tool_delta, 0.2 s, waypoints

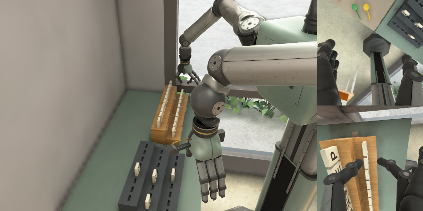R 151 848 1457, 4 99 15, 98 -1 -19, 28, tips 0 -24 145, 23 94 136, 0 22 147, -23 92 137. L 99 546 457, 0 100 0, -31 0 95, 126, tips 0 76 145, 23 -74 147, 0 -74 147, -23 -74 147. Base. Camera 1796, -1 58 82, 100 2 0

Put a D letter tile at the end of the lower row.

R490524459500500500521t500488500i500508493m500512500r500509493 L500500500500500500500 B500500500
